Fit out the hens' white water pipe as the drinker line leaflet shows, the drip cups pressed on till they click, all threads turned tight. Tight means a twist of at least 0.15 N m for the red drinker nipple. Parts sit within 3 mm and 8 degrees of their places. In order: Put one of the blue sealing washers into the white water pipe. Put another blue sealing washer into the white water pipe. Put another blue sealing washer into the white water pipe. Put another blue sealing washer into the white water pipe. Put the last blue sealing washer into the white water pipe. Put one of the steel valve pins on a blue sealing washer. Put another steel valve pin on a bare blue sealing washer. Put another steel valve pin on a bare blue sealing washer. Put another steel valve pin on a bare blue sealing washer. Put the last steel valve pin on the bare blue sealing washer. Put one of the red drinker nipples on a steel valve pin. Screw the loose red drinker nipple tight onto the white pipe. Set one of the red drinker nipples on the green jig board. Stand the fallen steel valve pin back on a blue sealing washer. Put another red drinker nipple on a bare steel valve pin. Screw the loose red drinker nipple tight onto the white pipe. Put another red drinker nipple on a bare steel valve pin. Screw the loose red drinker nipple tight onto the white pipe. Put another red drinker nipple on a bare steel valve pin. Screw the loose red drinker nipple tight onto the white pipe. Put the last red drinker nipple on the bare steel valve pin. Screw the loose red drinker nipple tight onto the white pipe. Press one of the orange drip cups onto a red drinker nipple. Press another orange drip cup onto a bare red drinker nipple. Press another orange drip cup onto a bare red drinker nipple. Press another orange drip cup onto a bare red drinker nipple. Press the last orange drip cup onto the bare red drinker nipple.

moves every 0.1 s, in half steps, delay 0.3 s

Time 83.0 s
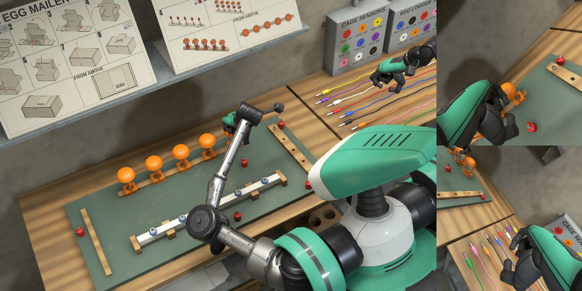C545 R607780581500600500419500559009t517530606i518565608m506544574r490540566l479539560e678770512 L492793552496600500534501406010t517471606i518435608m506456574r490460566l478461559e468783460

L560518580
L554546572503500498500e563484535
L538574554e536492518
L521586535503500498500e512500506
L508580517e497508500
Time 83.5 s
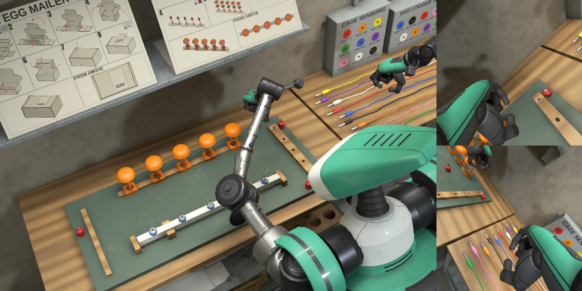C545 R607780581500600500419500559009t517530606i518565608m506544574r490540566l479539560e678770512 L509793574498600499533500406010t517471606i518435608m506456574r490460566l478461559e488775477

L500560507e492514496
L498534501
hold
hold
hold
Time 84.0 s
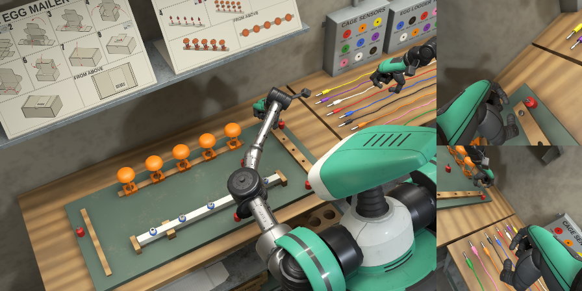C545 R607780581500600500419500559009t517530606i518565608m506544574r490540566l479539560e678770512 L516811582500600500533500406010t517471607i518435608m506456574r490460566l478461559e493775480

L510510497t500498499i500502499e499496498
L521520495t500496498i500504498m500500498r500499498l501499499e500494500
L519524496t500499500i500501500m500500501r500499500l501500500
L508522497t500497499i500503499m500500499r500500499l500500499
L500514500t500501501i500499501m500500502r500500501l500500501
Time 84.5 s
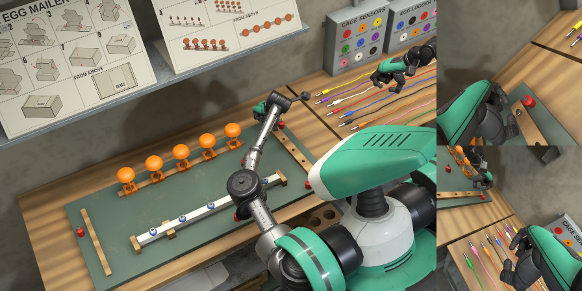C545 R607780581500600500419500559009t517530606i518565608m506544574r490540566l479539560e678770512 L516814582500600500533500406010t517471606i518435608m506456574r490460566l478461559e493776480

Lm500500501
hold
hold
Lt500498500i500502501
Lt500495500i500504500
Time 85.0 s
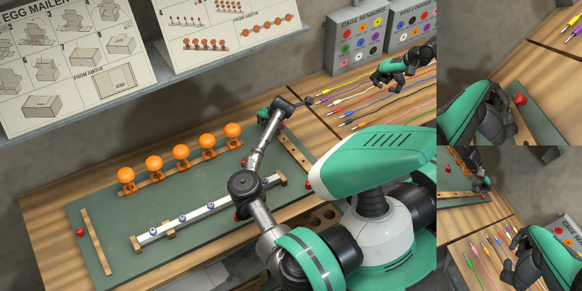C545 R607780581500600500419500559009t517530606i518565608m506544574r490540566l479539560e678770512 L519818582500600500533500406007t517469606i518437607m506457574r490459566l479461559e493777480

Li500504500
Li500505500
Lt500503500i500504500
Li500505500
Lt500500499i500501499
